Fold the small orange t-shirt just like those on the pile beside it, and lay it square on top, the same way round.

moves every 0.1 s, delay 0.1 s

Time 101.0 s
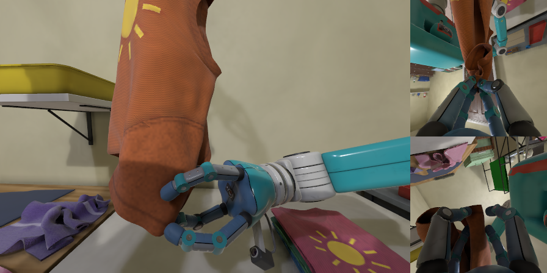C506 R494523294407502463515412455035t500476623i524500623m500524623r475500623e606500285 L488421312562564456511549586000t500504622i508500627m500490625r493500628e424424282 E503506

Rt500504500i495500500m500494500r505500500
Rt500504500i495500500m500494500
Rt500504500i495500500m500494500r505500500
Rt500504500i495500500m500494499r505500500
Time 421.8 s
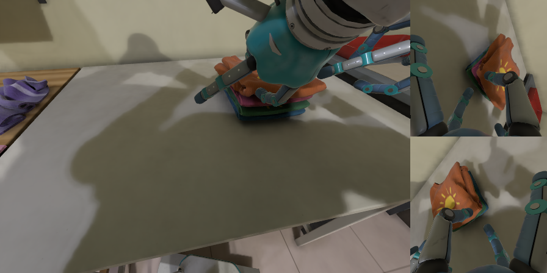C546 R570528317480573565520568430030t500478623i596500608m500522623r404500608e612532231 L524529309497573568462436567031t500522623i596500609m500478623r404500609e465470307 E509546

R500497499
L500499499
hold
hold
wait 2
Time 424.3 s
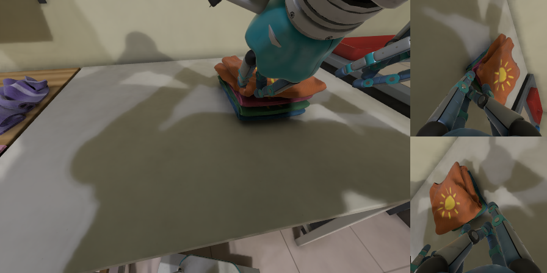C546 R570528317480574564520567429000t500518615i526500632m500523631r474500632e612531233 L523528309498574567462437568000t500482614i518500631m500477631r482500631e464470307 E509546

Rm500496499r504500499 Lt500496496
R500498500501499499500t500506495r502500500 L500498500500501502500t500496496
R500496500502498498500m500496499 L500497500501503504500t500494494
R500495500503497497500t500505495m500494499 L500495499502505506500
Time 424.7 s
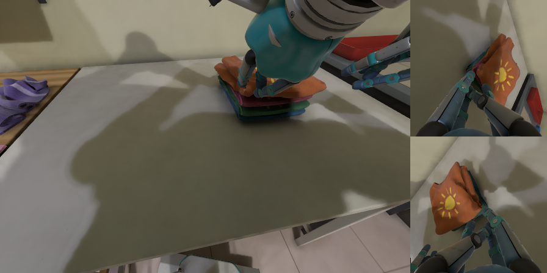C546 R570527317480574565521568429000t500519614i518500630m500525632r482500631e612531233 L523528309497574567463437568000t500482615i518500631m500477631r482500631e464470307 E509546

R500494500504496496500 L500494499502506507500
R499494500505495496500t500504496 L500494500502507507500t500494494m500504499e507488497
R499494500505494496500t500503497m500494498 L500494501503507508500t500495495e507480497
R499494501505494496500t500503497 L500494502503507509500t500494494e508480496
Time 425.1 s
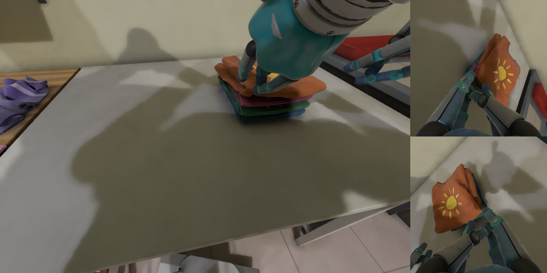C546 R570526317480571568528570435000t500519614i518500630m500524632r482500631e614530233 L524526309496571570476432569000t500481614i518500631m500476631r482500631e466466307 E509546

R499493502505495495500 L500493502503507509500m500505499e508485495
R499494502505495495500m500494498e503497497 L500493502503508509500t500495495
R499494502506494495500m500497499 L500494503503508510500t500495495
R499495503506493495500t500504496m500497500 L500495503503508511500t500496496
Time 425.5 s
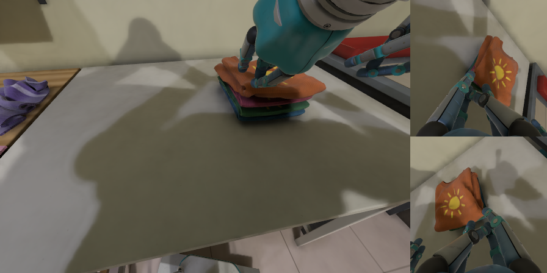C546 R570523319479567571539572443000t500518614i518500630m500522630r482500631e616529232 L524524310495567574493426567000t500481613i518500631m500476631r482500631e469459305 E509546

R498493505507493494500 L500492504503509511500t500495495m500505498
R497493505507493494500 L499493505503509511500t500494494
R497493505506493494500 L499493506504510511500t500497497m500505498
R498494505506493494500t500503497m500494498 L500494506504510511500t500497497m500503500
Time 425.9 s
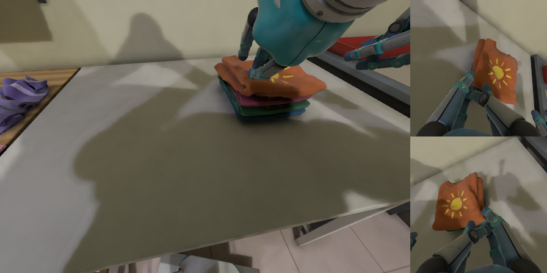C546 R569521321477562575551573455000t500519613i518500630m500524631r482500631e618527232 L523521313494562578515423562000t500480613i518500631m500477630r482500631e471455304 E509546

R498494506507492494500 L500494507504510512500
R497495507508492493500 L500494507504510513500
R497495507508492493500m500497500 L499495507504510513500m500503499
R497496507507492493500 L499496508503511512500
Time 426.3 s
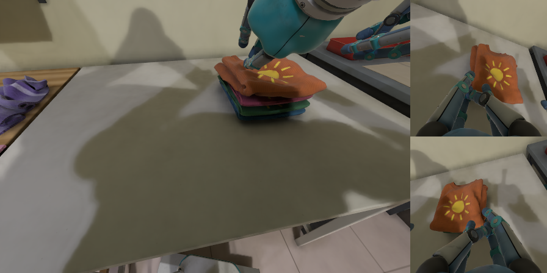C546 R568519324475557578562571468000t500519613i518500630m500522630r482500631e620525233 L523519316496556583538424553000t500481613i518500631m500476631r482500631e472451302 E509546

R497496508507492493500 L500496509503511512500t500497497
R496496509508492494500 L500496509504510513500
R496497508508492494500m500494498 L500496509505511513500
R496498508507493494500m500495498 L499497510505510511500t500497497
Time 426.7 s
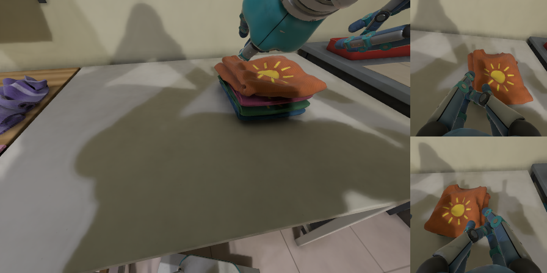C546 R566517328470551581573567485000t500519613i518500630m500524631r482500631e622523233 L524518320500551586560431541000t500480612i518500631m500476630r482500631e472447301 E509546

R495498509507494497500m500495498 L500498511505507508500
R494499511506496500500m500497500 L500499512505504504500e500504501
R493500512505497501500 L502500513505503501500
R492499514505498502500t500502498 L502500516505503500500
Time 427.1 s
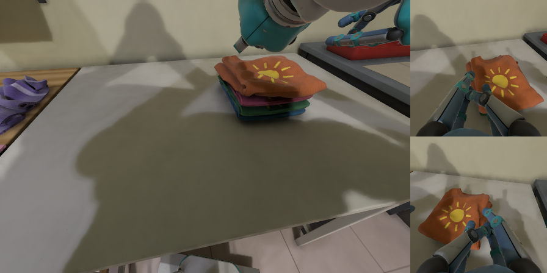C546 R564517332466544583577564498000t500519613i518500630m500523630r482500631e623522234 L524518325504544590572436528000t500480612i518500631m500476630r482500631e472446301 E509546

R491499516505498503500 L502499518506503500500m500503500
R489499516506498503500m500494498 L503498519506502499500
R489499516505498502500m500495498 L503499519505502499500
R489499517505498502500m500495498 L503499519505502500500
